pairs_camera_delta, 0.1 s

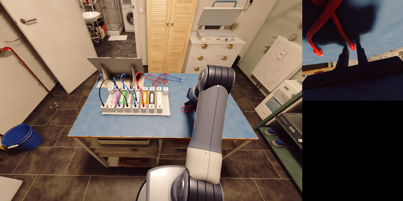R 383 -11 920, 53 13 84, -68 -53 51, 22. Base. Camera 692, 0 -68 -74

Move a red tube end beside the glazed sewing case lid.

position x=+0 y=+0 z=+0 rotation rx=+0.1 ry=+0.0 rz=+0.0 grip=+2 | base forward=+0 left=+0 turn_left=+0.0
